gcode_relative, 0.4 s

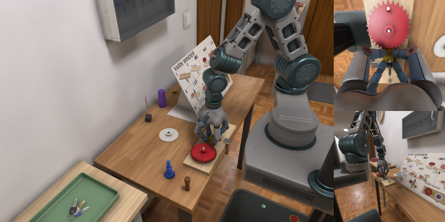R 324 25 816, 0 0 -100, 69 -72 0, 29, tips 0 -24 157, 23 0 157, 0 24 157, -23 0 157. Base. Camera 56 713 1500, 45 -66 -60, -85 -52 -7

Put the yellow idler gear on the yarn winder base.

G91 G1 X0.2 Y0.5 Z9.1 A0.0 B0.0 C0.0 S36.1
M100 (thumb) 0.0 -0.1 1.0
M100 (index) 0.6 0.0 0.6
M100 (middle) 0.0 1.1 0.8
M100 (ring) 0.7 0.0 0.6
